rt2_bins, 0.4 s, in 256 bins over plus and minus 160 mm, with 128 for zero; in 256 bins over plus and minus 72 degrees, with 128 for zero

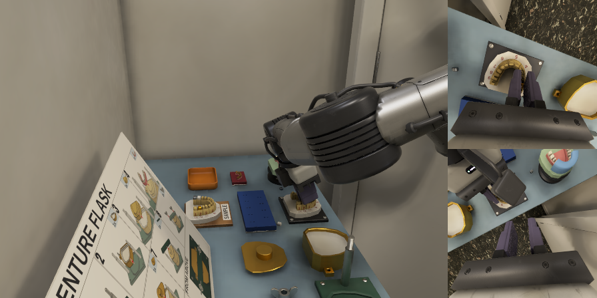R 380 -6 140, 57 0 -82, 21 -97 14, 22. L 461 63 55, -29 -24 -93, -65 76 1, 9. Base. Camera 292 839 501, 41 -82 -39, -90 -44 -1

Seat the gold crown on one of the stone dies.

0 128 128 128 128 128 128 195 129 126 128 128 128 128 239 128 128 128
